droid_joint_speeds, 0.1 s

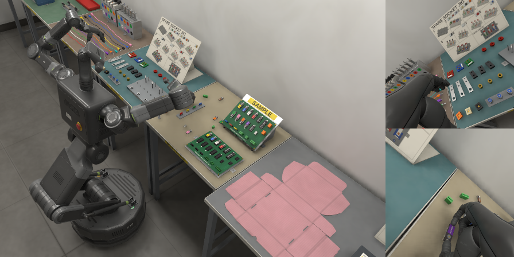R joints -54 145 46 106 65 -49 85, 562 -178 14, 0 0 -100, 100 -5 0, 20, tips 18 23 107, 17 70 108, 7 45 63, -10 42 56, -22 41 51. L joints 116 92 -66 116 93 -95 24, 361 433 236, 0 0 -100, -100 0 0, 96, tips 15 12 123, 21 -106 124, 4 -106 125, -13 -107 122, -28 -104 102. Torso joints 214. Base. Camera -560 -1250 1346, 53 47 -70, 70 -71 5

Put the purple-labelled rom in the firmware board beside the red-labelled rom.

[0.33, -0.55, -0.10, 0.32, 0.11, -0.04, -0.39, 0.95, 0.000, 0.000, 0.000, 0.000, 0.000, 0.000, 0.000, 0.000, 0.000, 0.000, 0.000, 0.000, 0.000, 0.000, 0.000, 0.00, 0.00, 0.00, 0.01, 0.00, 0.00, 0.01, 0.00, 0.000, 0.000, 0.000, 0.000, 0.000, 0.000, 0.000, 0.000, 0.000, 0.000, 0.000, 0.000, 0.000, 0.000, 0.000, 0.002, 0.000, 0.000, 0.00]
